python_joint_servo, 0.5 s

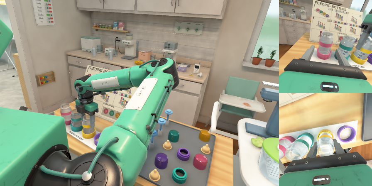R joints 108 16 -111 100 -75 72 -78, 536 -1 83, 0 0 -100, -40 -91 0, 53. L joints 38 63 -70 131 147 41 92, 556 188 72, 91 -40 -9, -41 -91 -1, 76. Torso joints 617. Base. Camera -109 -344 585, 90 13 -42, 17 -98 6
right.servo_j([1.882, 0.283, -1.944, 1.752, -1.316, 1.249, -1.354])
right.gripper.move(0.053)
left.servo_j([0.664, 1.104, -1.216, 2.292, 2.569, 0.724, 1.606])
left.gripper.move(0.076)
torso.move(0.617)
base.move(0.000, 0.000, 0.000)

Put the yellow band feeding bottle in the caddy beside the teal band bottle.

right.servo_j([1.878, 0.282, -1.947, 1.752, -1.322, 1.245, -1.352])
right.gripper.move(0.072)
left.servo_j([0.664, 1.104, -1.215, 2.291, 2.570, 0.723, 1.606])
